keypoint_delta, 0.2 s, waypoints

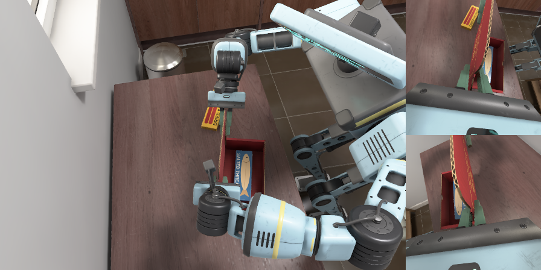R 18 826 576, -8 69 -72, -100 -1 10, 6. L -4 808 398, 7 69 72, 99 1 -11, 18. Base. Camera 974, -5 82 56, 100 6 0

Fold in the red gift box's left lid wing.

R500500500503500499495500500 L499492491 B500500500
